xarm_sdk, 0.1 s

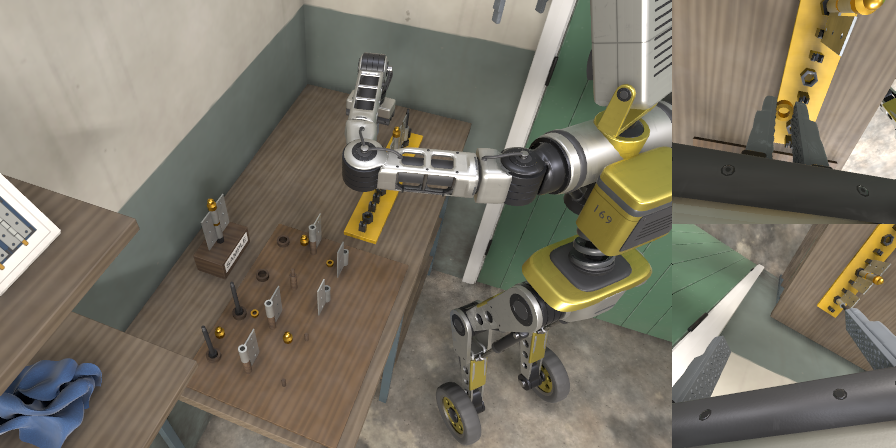R 404 -4 477, 0 0 -100, 0 100 0, 110. L 447 340 186, 0 0 -100, -72 -70 0, 16. Base. Camera -488 846 1082, 59 -26 -76, -40 -92 0
right.set_servo_cartesian([403.6, -4.5, 477.1, -180.0, 0.1, 180.0])
right.set_gripper_position(850)
left.set_servo_cartesian([447.3, 339.6, 185.8, 179.9, 0.1, -45.7])
left.set_gripper_position(121)
base.move(0.0, 0.0, 0.0)

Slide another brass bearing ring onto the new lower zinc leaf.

right.set_servo_cartesian([403.6, -4.9, 477.1, -180.0, 0.0, 180.0])
left.set_servo_cartesian([481.3, 285.3, 192.8, 180.1, -0.2, -45.7])
left.set_gripper_position(0)
